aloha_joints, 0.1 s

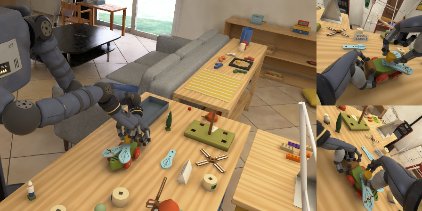R joints 77 7 -93 86 44 -69 70, 558 101 96, -1 -1 -100, 95 31 -1, 24, tips 16 28 124, 24 68 125, 6 66 125, -10 40 60, -21 40 54. L joints 15 18 -2 84 70 -64 3, 563 158 28, -10 -80 -60, -99 12 0, 26, tips 17 -21 107, 16 -78 108, 6 -45 62, -10 -43 56, -22 -42 51. Torso joints 700. Camera 912 -781 781, -24 84 -49, 94 33 11
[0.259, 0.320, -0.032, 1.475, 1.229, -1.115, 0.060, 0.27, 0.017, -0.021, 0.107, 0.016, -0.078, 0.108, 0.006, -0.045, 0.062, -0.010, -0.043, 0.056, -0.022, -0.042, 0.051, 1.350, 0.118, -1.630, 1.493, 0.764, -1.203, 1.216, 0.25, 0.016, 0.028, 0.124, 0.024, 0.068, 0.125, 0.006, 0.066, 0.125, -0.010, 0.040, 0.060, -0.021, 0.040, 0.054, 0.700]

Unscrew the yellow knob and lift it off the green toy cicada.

[0.260, 0.320, -0.033, 1.475, 1.229, -1.117, 0.061, 0.11, 0.017, -0.037, 0.100, 0.018, -0.059, 0.102, 0.006, -0.045, 0.062, -0.011, -0.042, 0.056, -0.022, -0.042, 0.051, 1.381, 0.190, -1.652, 1.471, 0.989, -0.919, 0.727, 0.09, 0.017, 0.046, 0.119, 0.023, 0.060, 0.123, 0.006, 0.058, 0.122, -0.010, 0.041, 0.058, -0.021, 0.041, 0.052, 0.701]
